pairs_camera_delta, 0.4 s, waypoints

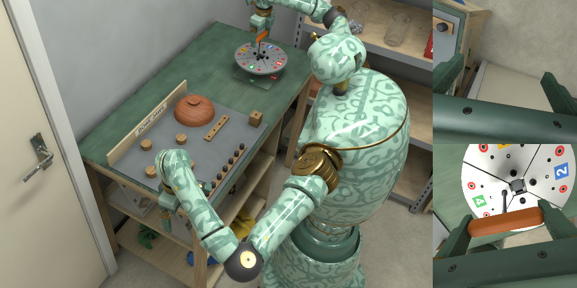R 182 -437 1734, -2 67 75, 63 -57 53, 89. L -111 193 1192, -1 68 73, -39 67 -63, 110. Base. Camera 1178, 2 -68 -74

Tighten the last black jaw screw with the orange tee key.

R: position x=+0 y=+0 z=-1 rotation rx=-0.9 ry=+32.7 rz=+35.5 grip=-10 | L: position x=+0 y=+0 z=+0 | base forward=+0 left=+0 turn_left=+0.0
